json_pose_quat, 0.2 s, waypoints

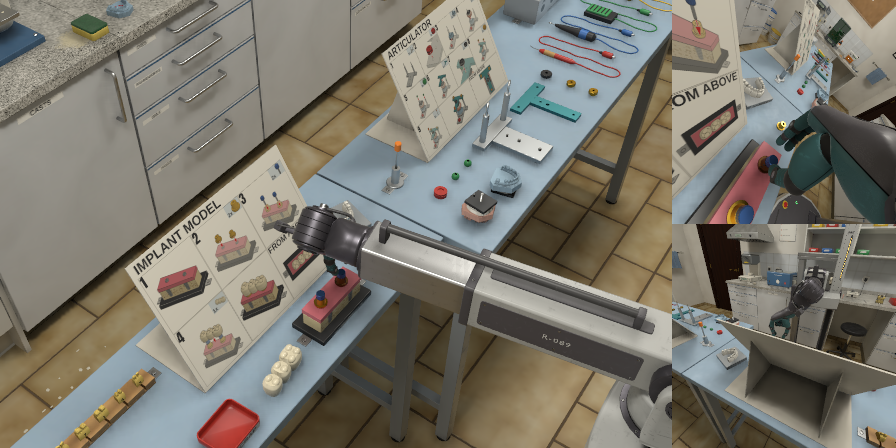R 707 -28 999, 1 1 -100, 0 -100 -1, 29, tips 15 26 122, 24 70 123, 6 70 123, -9 31 78, -18 32 70. Base. Camera 118 890 2227, 38 -59 -71, -84 -54 -1
{"arm": {"position": [0.707, -0.028, 0.999], "rotation": [0.004, -1.000, 0.000, -0.003], "gripper": 0.029, "thumb": [0.015, 0.026, 0.122], "index": [0.024, 0.070, 0.123], "middle": [0.006, 0.070, 0.123], "ring": [-0.009, 0.031, 0.078], "little": [-0.018, 0.032, 0.070]}, "base": [0.000, 0.000, 0.000]}

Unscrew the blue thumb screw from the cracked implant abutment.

{"arm": {"rotation": [0.003, -0.983, 0.182, -0.004], "gripper": 0.022, "thumb": [0.015, 0.033, 0.120], "index": [0.024, 0.067, 0.122], "middle": [0.006, 0.067, 0.122], "ring": [-0.009, 0.031, 0.076], "little": [-0.017, 0.032, 0.070]}}
